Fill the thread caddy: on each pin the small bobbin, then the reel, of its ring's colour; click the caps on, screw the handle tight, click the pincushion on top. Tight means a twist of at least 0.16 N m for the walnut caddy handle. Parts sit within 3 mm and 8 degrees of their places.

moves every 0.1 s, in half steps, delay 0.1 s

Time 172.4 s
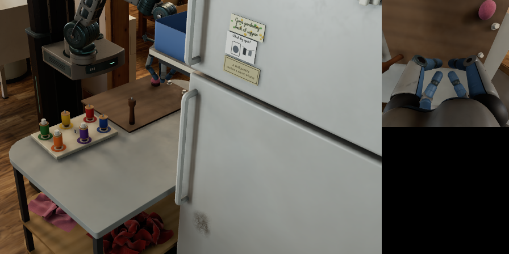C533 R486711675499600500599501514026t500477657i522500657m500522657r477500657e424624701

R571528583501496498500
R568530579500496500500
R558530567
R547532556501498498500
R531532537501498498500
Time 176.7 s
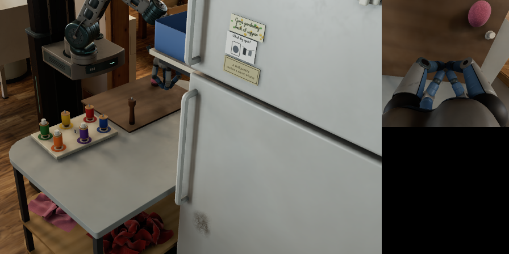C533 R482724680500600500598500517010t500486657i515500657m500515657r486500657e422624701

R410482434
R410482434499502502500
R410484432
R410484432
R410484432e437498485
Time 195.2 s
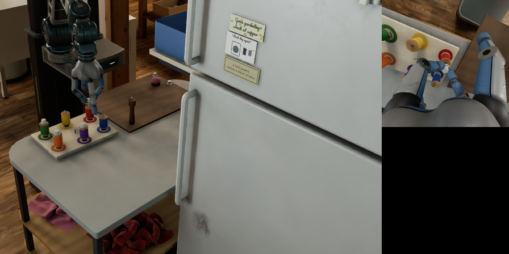C533 R417717630500600500593500537009t500486657i598500656m500514658r391500650e385623688

R500510500
R500510500
R500506500
R500504500
hold
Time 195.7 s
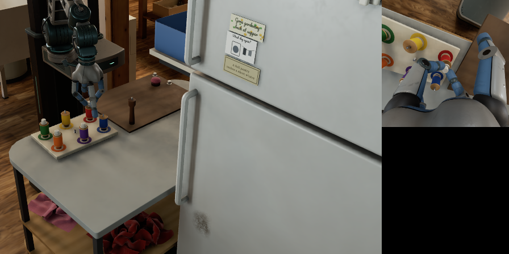C533 R417720630500600500593500537009t500486657i598500656m500514658r391500650e385623687

hold
hold
R500504500t500510495i502500499m500483490r498500499
R500508500t500515492m500475484
R500512500i501500500m500475484r499500499
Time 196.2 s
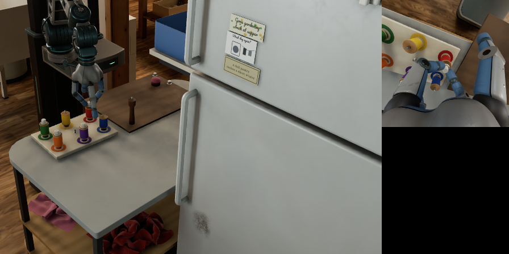C533 R417721630500600500593500537009t500486657i599500655m500514657r390500650e385623687

R500512500t500516492i499500500
R500512500r501500501
R500514500r505500503
hold
Rt500515492r502500501
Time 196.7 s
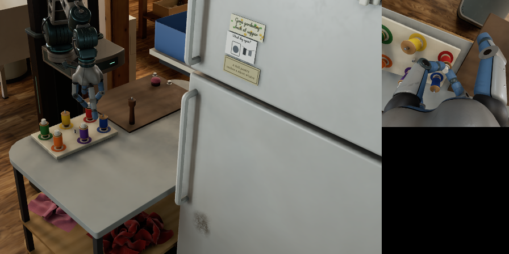C533 R416722630500600499593500537008t500487657i598500655m500513657r392500651e385624686

Ri499500501r503500501
Rr503500502
Rr505500502
R500512500t500511495m500481490r505500502
R500506500t500508496m500486492r503500501
R500504500t500506498m500489495r504500502
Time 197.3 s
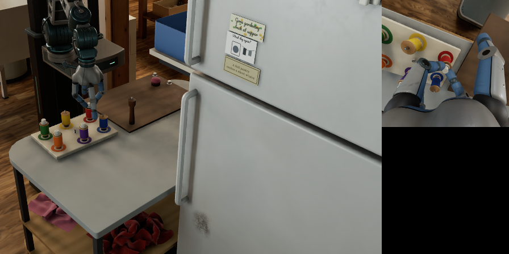C533 R416722630500600499593500537008t500486657i597500656m500513657r400500654e385624686

R500500500t500505498i501500499m500491496r502500501
R500498500t500504499i504500498m500493497r499500499
R501498498t500502499i508500496m500498499r494500497
R501496498i513500493r488500493
R500496500t500502499i514500491r486500492
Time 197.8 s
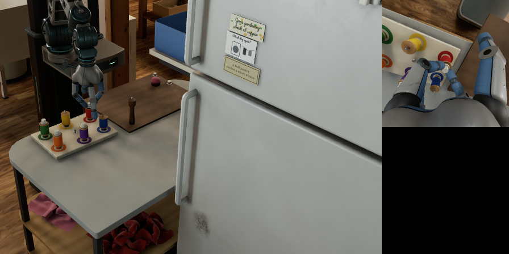C533 R416721630500600500593500537011t500485658i602500654m500515658r398500653e385624687

R500494500i513500492r487500492
R500494500i509500493r491500493
hold
R502498501i503500497r496500497
Ri504500497
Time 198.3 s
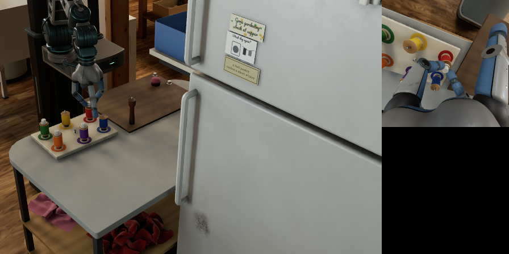C533 R416720630500600500593500537011t500485658i618500643m500515658r383500643e385623687

hold
R500500500
Rr498500498
hold
hold
R500504500
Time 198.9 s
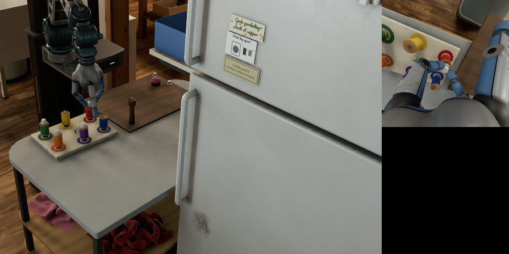C533 R417720630500600500593500537011t500485658i621500641m500515658r379500641e385623687

R500508500
hold
hold
hold
Rt500501499m500498499
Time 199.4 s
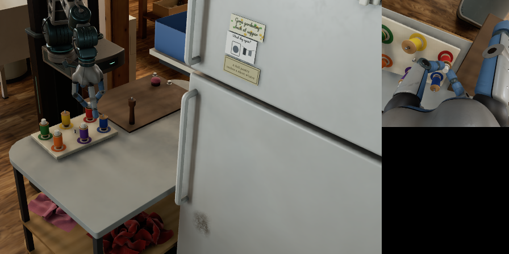C533 R417721630500600500593500537011t500485658i621500641m500515658r378500640e385623687

Rt500501500m500499500
Rt500498500m500502500
Rt500496500m500505500
Rt500491499m500508499
Rt500493500i502500498r498500499
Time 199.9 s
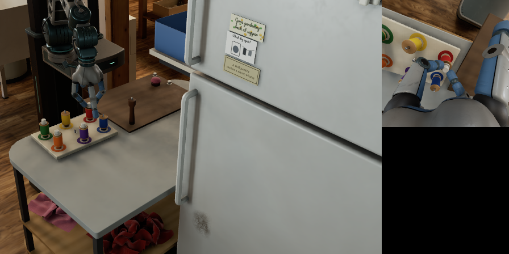C533 R417721630500600500593500537020t500481658i621500641m500520658r378500640e385623687

Rt500496500m500503500r498500498
Ri502500498
Rt500501500
R500498500i501500499r499500499
R500496500
R500496500
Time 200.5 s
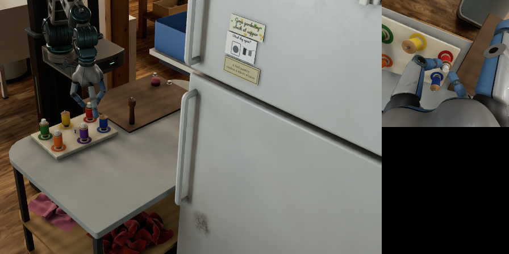C533 R417721630500600500593500537026t500478658i624500639m500523658r376500638e385623687

hold
R500498500
hold
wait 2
Rt500506500m500494500
R500498500
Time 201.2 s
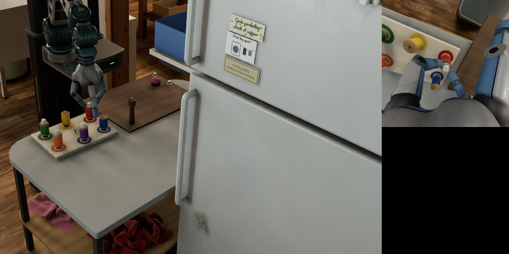C533 R417720630500600500593500537024t500479658i624500638m500522658r376500638e385623687

Rt500506500m500494500
Rt500506500m500494500
Rt500506500m500494500
Rt500502499m500497499
R500504500t500507495i499500501m500489493r501500501
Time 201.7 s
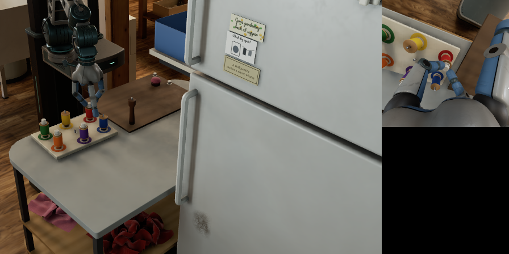C533 R417720630500600500593500537012t500486659i624500638m500516659r376500638e385623687

R500510500t500512492i496500504m500480487r505500504
R500512500t500516490i493500506m500475484r507500506
R499514502t500515492i493500506m500476486r507500506
R499516502i493500506m500477486r507500505
R500518500i493500505r507500505
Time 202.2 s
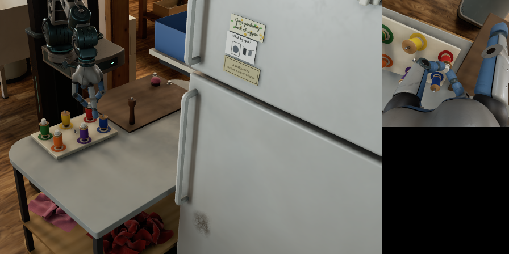C533 R416722630500600499593500537008t500487656i616500645m500514657r384500645e385623686

R502514501i494500504r507500505
Ri495500504r507500505
Ri493500504m500478487r507500505
Rr506500504
hold
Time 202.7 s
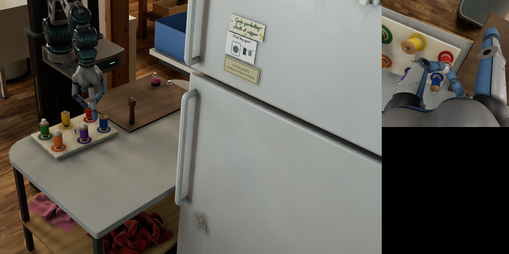C533 R417722630500600499593500537008t500487656i606500652m500513656r394500652e386624686

Ri495500502r501500500
Ri494500503r499500499
Ri494500503r500500499
Ri495500502r503500502
Rr505500502
hold
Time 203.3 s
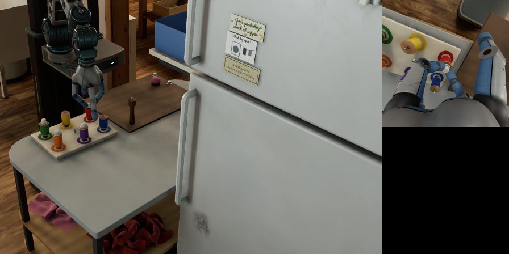C533 R417722630500600499593500537008t500487657i598500655m500513656r397500653e386624686

R500510500t500511495m500484492r503500501
R500506500t500508497m500489495r504500502
R500504500t500506498m500492497
R500502500t500504498i501500500m500494497r501500501
R500500500t500503498i504500499m500495498r497500498
R502498501t500501499i507500497m500498499r493500497
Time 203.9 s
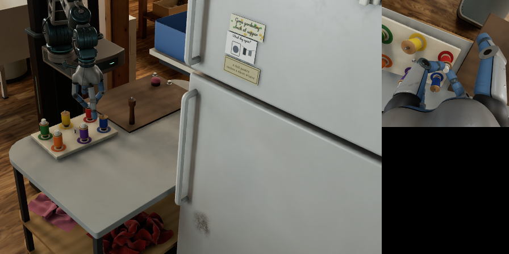C533 R416722630500600500593500537010t500486657i598500655m500515657r402500656e385624686

R502496501t500501500i512500493m500499500r488500493
R500496500i514500491r486500491
R500496500i513500491r487500491
R500494500i510500493r490500493
R500492500
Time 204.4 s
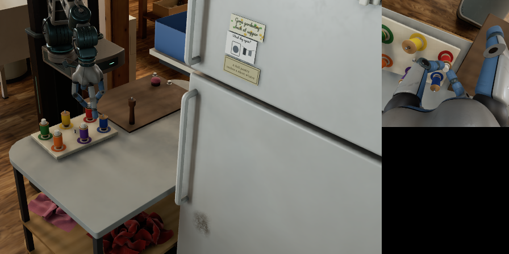C533 R417721630500600500593500537013t500485658i615500645m500516658r385500645e385623687

R500490500i504500497r496500497
hold
R502496501t500502499i502500499
Rm500498499r499500499
hold
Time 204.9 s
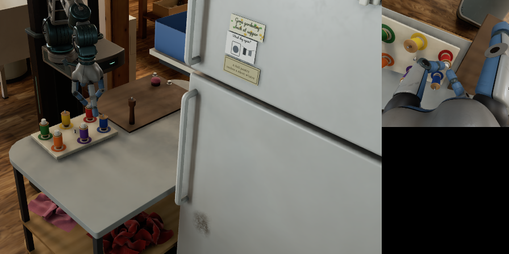C533 R417719630500600500593500537009t500486657i620500642m500514657r381500642e385623687

hold
Ri502500498
hold
R500498500
R500482500t500497500m500503500r499500499
R500462500t500490501i502500498m500510501r497500498
R500458500t500485501i502500498m500515501r496500497
R500464500t500487500i502500498m500513500r497500497
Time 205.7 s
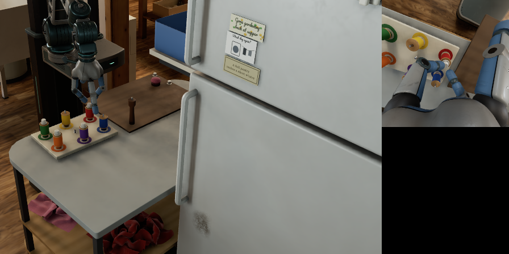C533 R417714630500600500593500537020t500480658i623500640m500519657r378500640e384622689

R498480499
Rm500504500
hold
R500500500
hold
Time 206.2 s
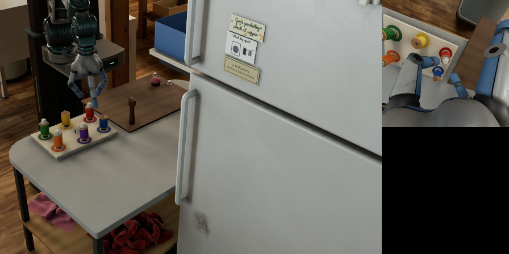C533 R417710630500600500593500537041t500470657i624500638m500530658r376500638e384622690

Rt500498501i499500501m500503501r501500501
Rt500484505i493500506m500517505r507500506
Rt500464505i482500513m500539505r518500513
Rt500450501i474500517m500550501r526500517
Rt500455495i476500513m500548495r524500513
Rt500472494
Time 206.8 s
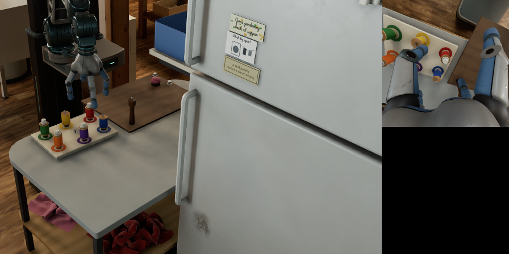C533 R417710630500600500593500537141t500419661i600500654m500578662r399500654e384622690

Ri493500503r507500503
hold
hold
R503480503500502500500t500511500i488500500m500489500r512500500
R509464510500504500500t500512500m500488500r513500500
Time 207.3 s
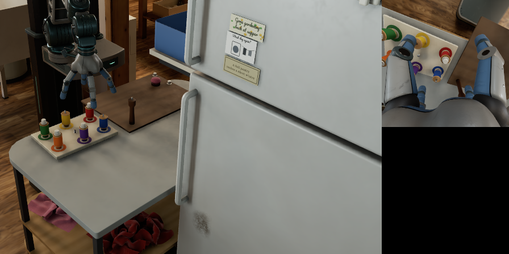C533 R417709630500600500593500537161t500410658i591500658m500591658r409500658e384621691

R524466528500508500500t500511500i489500500m500489500r511500500
R538480547502512501500t500511500i489500500m500490500r511500500
R554496566502518501500t500512500i489500500m500489500r512500500
R563508575500522500500t500511500i489500500m500489500r511500500
R568514581500524500500t500511500i489500500m500490500r511500500
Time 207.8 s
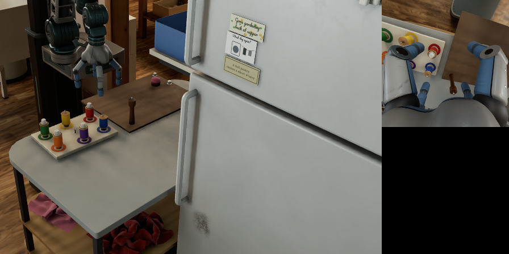C533 R428705643500600500597500524124t500430658i573500658m500573658r428500658e386619698

R569516584500522500500t500511500i489500500m500489500r511500500e511496521
R569516584501522498500t500511500i489500500m500489500r511500500
R567514583503524499500t500511500i489500500m500489500r511500500
R569514582503524499500t500512500i489500500m500489500r512500500
R569516582502522501500t500512500i488500500m500489500r512500500
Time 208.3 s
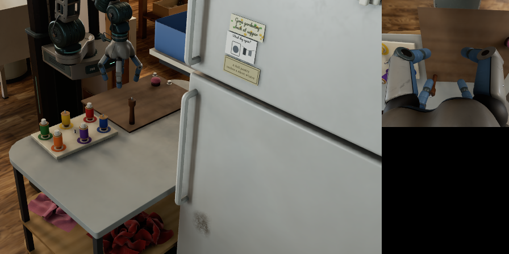C533 R446709665500600500600500502091t500448658i556500658m500557658r444500658e390618704

R565516582500522500500t500512500i488500500m500488500r512500500
R567514581501524498500t500513500i488500500m500487500r512500500
R568514581501524498500t500513500i487500500m500487500r513500500
R568514581503522499500t500513500i487500500m500487500r513500500
R567514583503522499500t500513500i487500500m500486500r513500500
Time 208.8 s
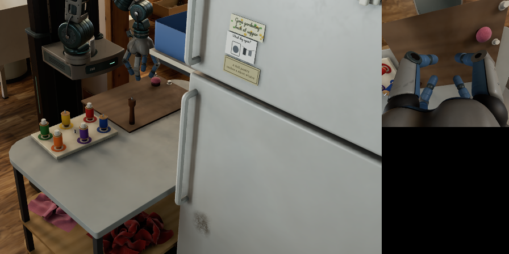C533 R463713687500600500598500481052t500468658i538500658m500538658r463500658e401618707

R569514584501524498500t500506499i487500499m500486499r513500499
R569516582500524500500t500503499m500491499r505500499
R568516581500522500500t500509496i488500495m500488495r512500495
R563516577501522498500t500503500i496500500m500496500r504500500
R557516571501520498500t500506498i489500496m500489496r511500496
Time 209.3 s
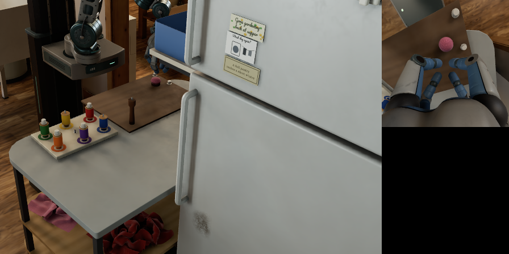C533 R481717708500600499592500460023t500480655i522500655m500522655r478500655e417619712

R547520556501516498500t500513493i477500488m500476487r523500488
R536524541500512500500t500501500i499500500m500498500r501500500
R519528522t500505498i493500497m500493497r507500497
R507528509503502499500t500491505i511500506m500512506r489500506
R500518500m500510505r491500505
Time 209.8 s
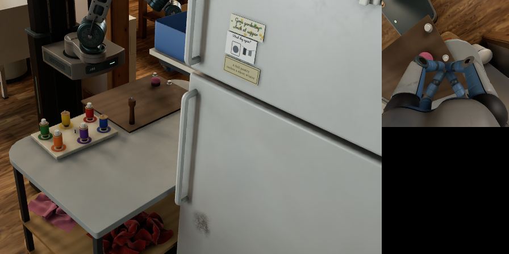C533 R489724718499600500588500452009t500485654i513500653m500513653r487500653e428621716

Ri510500505
R498500499
hold
hold
hold
R500520500
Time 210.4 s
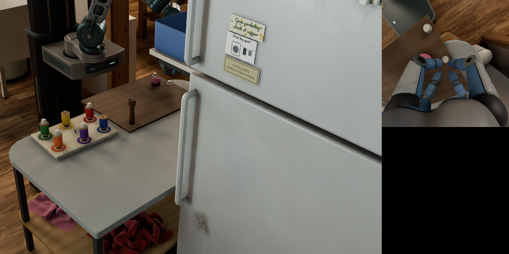C533 R489724718500600500588500452026t500478657i522500658m500522658r478500657e428621716

R500540500
R500548500
R500546500
R500536500
R500526500e510512495
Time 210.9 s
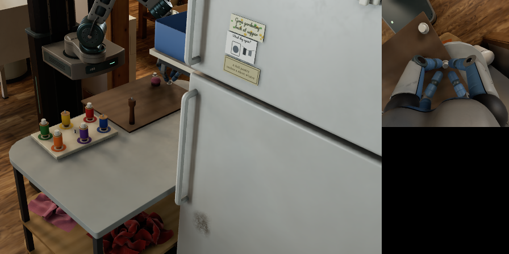C533 R489735718500600500588501452026t500478657i523500658m500522658r478500657e434624716

R500512500
hold
hold
hold
hold
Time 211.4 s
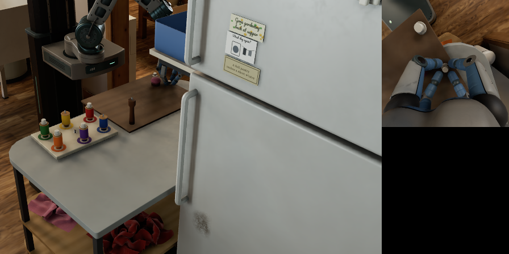C533 R489737718500600500588500452026t500478657i523500658m500522658r478500657e434625715

Rt500505500i495500500m500495500r505500500
hold
Rt500505500i494500500m500495500r505500500
Rt500505500i494500500m500495500r505500500
Rt500505500i494500500m500495500r505500500
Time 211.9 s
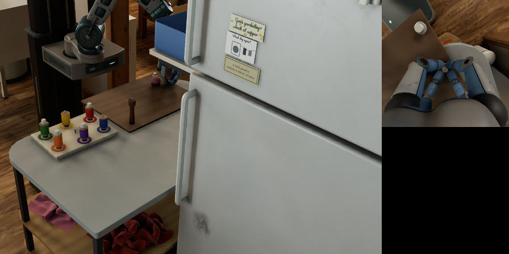C533 R489737718500600500588500452014t500484658i516500658m500517658r483500657e434625715

Rt500505500i494500500m500495500r505500500
Rt500502499i496500498m500496498r504500498
Rt500505497i491500495m500491495r508500495
Rt500507495i488500493m500488493r511500493
Ri489500493m500489494
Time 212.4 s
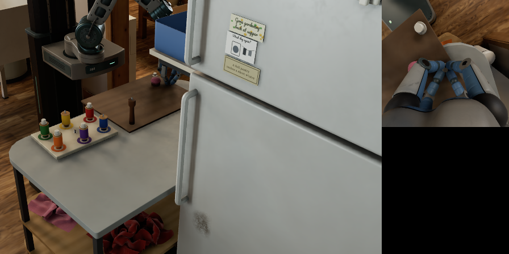C533 R489737718500600500588500452010t500486657i514500658m500515658r485500657e434625715

Rr510500495
Rt500506497i490500494
hold
hold
R498486499
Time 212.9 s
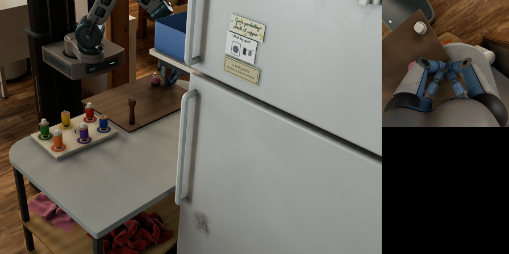C533 R489737718500600500588500452010t500486657i514500657m500515657r485500657e434625715

R495462496
R483444483
R469440465
R452452445
R438466432
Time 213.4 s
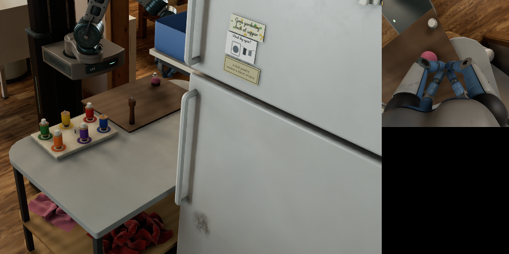C533 R483725711501600500588500452010t500486657i514500657m500515657r485500657e422621712

R430478424
R427484421
R428488419
R428488419
R427488421
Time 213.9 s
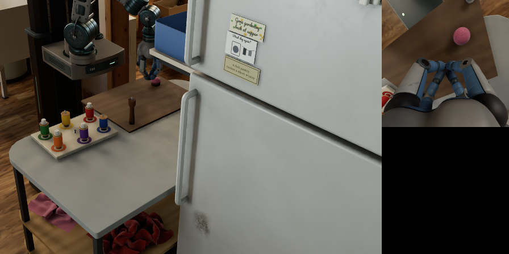C533 R464720690500600501588500452010t500486657i514500657m500515657r485500657e404618707

R429488422
R429488422
R430490420
R428488419
R427488421
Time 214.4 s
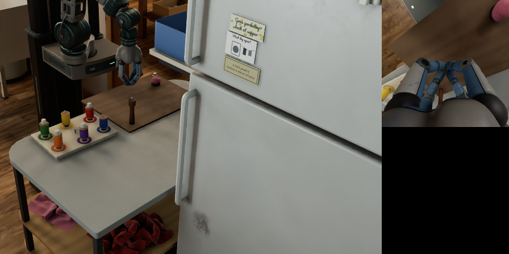C533 R445717670500600501588500452010t500486657i514500657m500515657r485500657e392618704

R429488422
R429488422
R430488420
R427488421
R427488421e477508470
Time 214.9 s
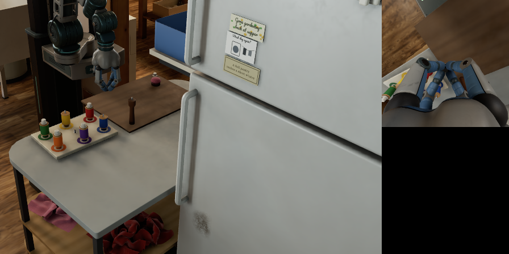C533 R428714651500600501588500452010t500486657i514500657m500515657r485500657e386618701

R429490422
R430490420
R430488420
R429488422
R430492424
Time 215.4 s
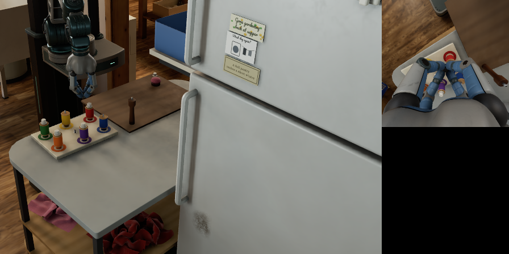C533 R407711628500600501588500452010t500486657i514500657m500515657r485500657e381621690

R441498435
R455506451
R472516468
R489526485
R499524497
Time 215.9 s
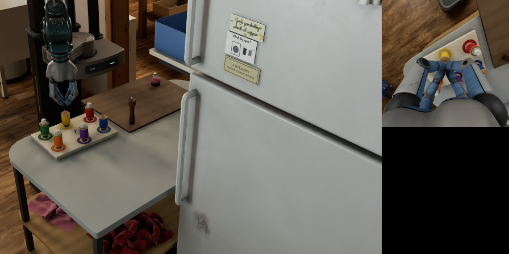C533 R397713616500600501588500452010t500486657i514500657m500515657r485500657e379625681

R501512503
hold
R500500500
hold
Rt500505498i491500496m500489494
hold
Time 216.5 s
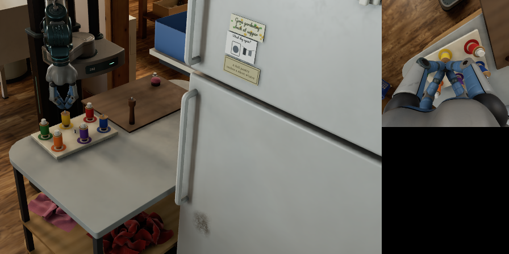C533 R397715616500600500588500452010t500486657i514500657m500515657r485500657e379625681

R500502500
R500510500
R500518500
R500520500
R500518500
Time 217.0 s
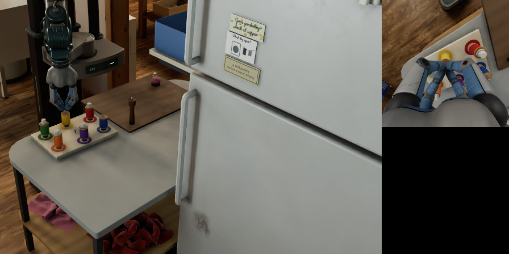C533 R397718616500600501588500452010t500485657i515500657m500514657r485500657e379626680

R500518500
R500520500
R500520500
R500520500
hold
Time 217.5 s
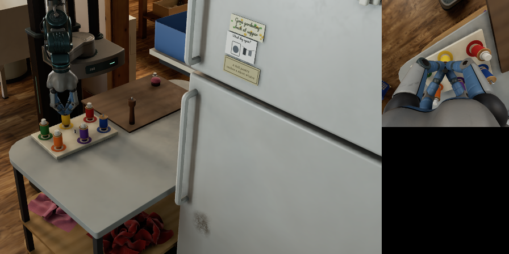C533 R397722616500600500588500452009t500486657i514500657m500514657r486500657e380626679

Rt500506497i490500495m500491495
R500516500
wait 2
R500510500t500504498i493500497m500493497r507500497
R500504500t500503499i494500498m500495498r505500498
R500502500t500502499i496500498m500496498r503500498
R500500500t500500501i499500500m500499500r499500500
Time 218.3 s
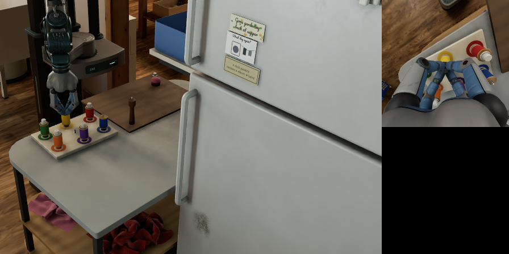C533 R397722616500600500588500452010t500485657i515500657m500514657r486500657e380626679

R500498500
R500496500t500501500m500499500r501500500
R500494500
R500494500
R500492500
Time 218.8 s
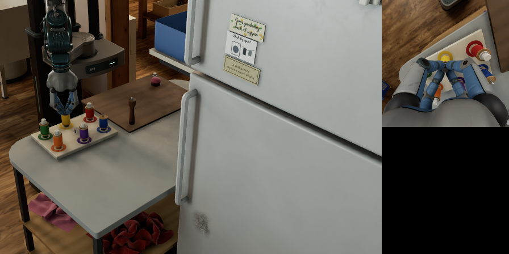C533 R397721616500600501588500452013t500484658i516500658m500516658r484500658e379626680

R500488500
R500486500
R500488500
R500490500i498500499
R500490500m500499500r501500500
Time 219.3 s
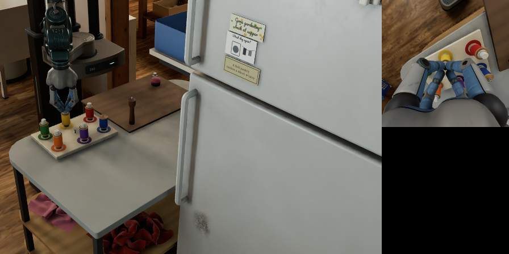C533 R397718616500600500588500452010t500486657i514500657m500514657r485500657e379625681

R500492500t500505500i496500500m500496500r504500500
hold
Rt500505500i496500501m500496501r504500501
Rt500506499i495500500m500495500r505500500
Rt500506499i494500499m500494499r506500499
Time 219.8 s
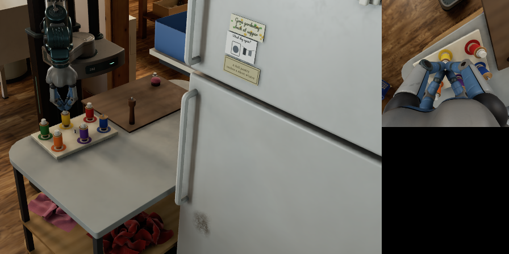C533 R397717616500600500588500452005t500489659i512500658m500512658r488500658e379625681

R503490503t500489499i511500499m500510499r490500499
R504472506t500486499m500511498
R515464523500496500500t500490499r490500499
R528470545500492500500
R543482568500486500500m500502500e496482550
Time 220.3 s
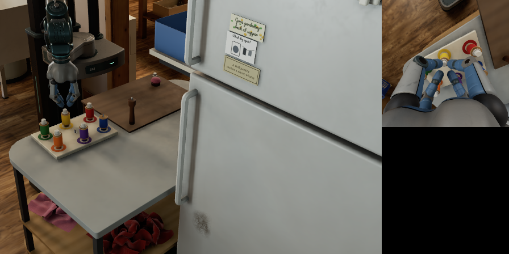C533 R399712619500600500589500454025t500477658i521500658m500521657r479500658e379623686

R552496584500484500500
R555504592502484501500
R559506593502482501500
R559508593502482501500
R557508592501482498500
